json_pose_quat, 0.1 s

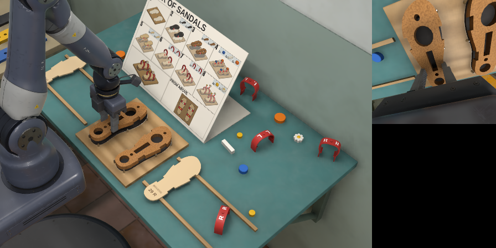R 317 14 47, -8 0 -100, 2 -100 0, 39. Base. Camera -179 -897 1176, 44 50 -75, 76 -65 0
{"arm": {"position": [0.317, 0.014, 0.047], "rotation": [0.001, -0.999, -0.008, 0.041], "gripper": 0.039}, "base": [0.000, 0.000, 0.000]}

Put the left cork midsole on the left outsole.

{"arm": {"position": [0.317, 0.014, 0.045], "gripper": 0.030}}
